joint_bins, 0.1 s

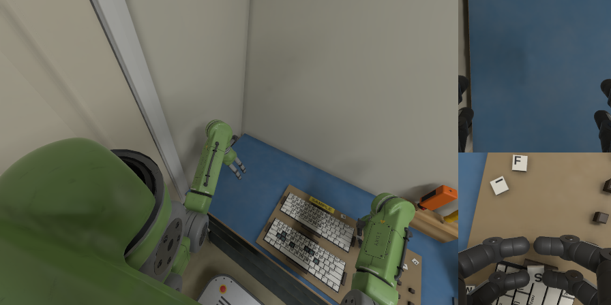R joints 2 -2 56 43 131 112 -56, 560 -266 48, 7 -21 -97, -96 -28 -1, 3, tips 18 -11 129, 18 7 129, -18 14 131, -18 -13 131. L joints 21 -24 74 63 49 -127 115, 489 331 134, 21 0 -98, 0 -100 0, 126, tips 18 74 147, 18 -74 147, -18 -74 147, -18 74 147. Torso joints 794. Base. Camera 98 45 788, 53 38 -75, 58 -81 0

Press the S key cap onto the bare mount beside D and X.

120 121 132 133 119 146 156 1 128 128 128 128 128 128 128 128 128 128 128 128 128 128 128 128 128 128 128 255 128 128 128 128 128 128 128 128 128 128 128 128 128 128 128 128
